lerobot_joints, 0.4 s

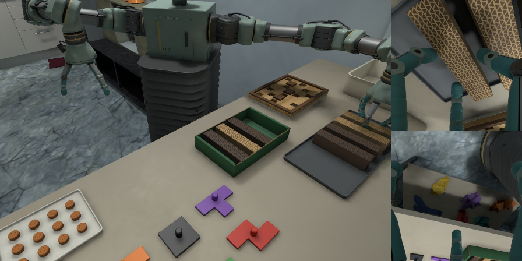R joints 108 41 -91 107 -114 119 72, 459 -187 972, 0 0 -100, -71 71 0, 142, tips 0 -82 146, 71 41 146, -71 41 147. L joints 87 93 -79 60 -135 119 -110, 271 761 872, 0 0 -100, 81 -59 0, 60, tips 0 38 147, 33 -19 147, -33 -19 146. Torso joints 250. Base. Camera 1089 376 1364, -76 -22 -61, -27 96 -1
{"right_j1.pos": 108.4, "right_j2.pos": 40.6, "right_j3.pos": -90.6, "right_j4.pos": 106.9, "right_j5.pos": -113.8, "right_j6.pos": 119.0, "right_j7.pos": 72.0, "right_grip.pos": 100, "right_thumb_x.pos": 0.0, "right_thumb_y.pos": -81.8, "right_thumb_z.pos": 146.4, "right_index_x.pos": 70.7, "right_index_y.pos": 41.4, "right_index_z.pos": 146.1, "right_middle_x.pos": -71.2, "right_middle_y.pos": 40.9, "right_middle_z.pos": 146.6, "left_j1.pos": 87.1, "left_j2.pos": 92.5, "left_j3.pos": -79.2, "left_j4.pos": 59.6, "left_j5.pos": -134.6, "left_j6.pos": 119.3, "left_j7.pos": -109.9, "left_grip.pos": 42, "left_thumb_x.pos": 0.0, "left_thumb_y.pos": 37.8, "left_thumb_z.pos": 147.0, "left_index_x.pos": 32.6, "left_index_y.pos": -19.0, "left_index_z.pos": 146.6, "left_middle_x.pos": -32.6, "left_middle_y.pos": -19.0, "left_middle_z.pos": 146.5, "t1.pos": 250.0, "forward.pos": 0.0, "left.pos": 0.0, "turn_left.pos": 0.0}

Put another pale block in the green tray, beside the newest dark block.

{"right_j1.pos": 108.4, "right_j2.pos": 40.6, "right_j3.pos": -90.6, "right_j4.pos": 106.9, "right_j5.pos": -113.8, "right_j6.pos": 119.0, "right_j7.pos": 72.0, "right_grip.pos": 100, "right_thumb_x.pos": 0.0, "right_thumb_y.pos": -82.1, "right_thumb_z.pos": 146.6, "right_index_x.pos": 70.6, "right_index_y.pos": 41.4, "right_index_z.pos": 146.2, "right_middle_x.pos": -70.9, "right_middle_y.pos": 41.1, "right_middle_z.pos": 146.6, "left_j1.pos": 86.5, "left_j2.pos": 92.8, "left_j3.pos": -80.0, "left_j4.pos": 59.8, "left_j5.pos": -132.7, "left_j6.pos": 117.4, "left_j7.pos": -108.7, "left_grip.pos": 41, "left_thumb_x.pos": 0.0, "left_thumb_y.pos": 35.4, "left_thumb_z.pos": 147.0, "left_index_x.pos": 30.7, "left_index_y.pos": -18.1, "left_index_z.pos": 146.6, "left_middle_x.pos": -31.3, "left_middle_y.pos": -18.0, "left_middle_z.pos": 146.5, "t1.pos": 250.0, "forward.pos": 0.0, "left.pos": 0.1, "turn_left.pos": 0.0}
